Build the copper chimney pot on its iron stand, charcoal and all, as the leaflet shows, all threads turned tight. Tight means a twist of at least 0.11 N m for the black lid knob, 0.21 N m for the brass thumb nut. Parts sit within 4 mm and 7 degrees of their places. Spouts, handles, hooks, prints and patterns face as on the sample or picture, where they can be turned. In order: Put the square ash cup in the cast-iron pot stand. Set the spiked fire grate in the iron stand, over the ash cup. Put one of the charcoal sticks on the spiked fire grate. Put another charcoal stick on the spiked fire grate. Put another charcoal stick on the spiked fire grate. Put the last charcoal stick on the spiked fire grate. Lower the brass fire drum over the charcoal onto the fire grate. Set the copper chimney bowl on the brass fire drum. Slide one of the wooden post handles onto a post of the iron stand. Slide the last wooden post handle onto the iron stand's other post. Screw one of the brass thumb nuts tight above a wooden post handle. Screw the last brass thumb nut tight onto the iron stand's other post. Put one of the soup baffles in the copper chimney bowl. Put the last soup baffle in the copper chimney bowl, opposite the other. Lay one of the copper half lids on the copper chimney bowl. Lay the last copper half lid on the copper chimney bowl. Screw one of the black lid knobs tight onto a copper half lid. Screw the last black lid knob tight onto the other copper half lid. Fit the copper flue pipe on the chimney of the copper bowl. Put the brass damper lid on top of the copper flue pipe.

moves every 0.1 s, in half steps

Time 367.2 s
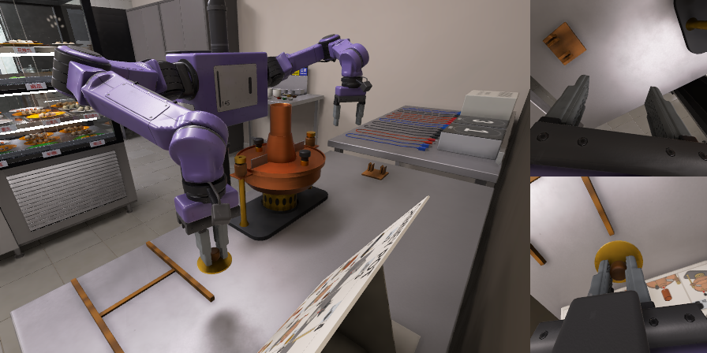C525 R475586349500600500582500557021e408511394 L573564493500600500400500492072e572499576

R541406607
R539406607
R539406607
R539406605
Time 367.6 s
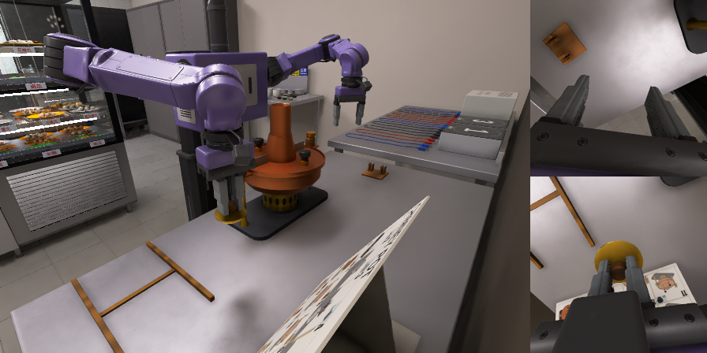C525 R482571366500600500582500557021e404505396 L573564493500600500400500492072e572499576

R539406605
R541406605e511458509
R541406607
R541408607
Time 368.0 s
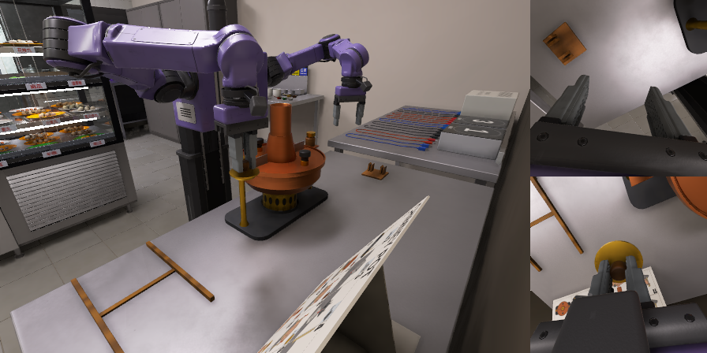C525 R488556383500600500582500557021e405498398 L573564493500600500400500492072e572499576

R539408607
R539406607
R539406607
R541406605
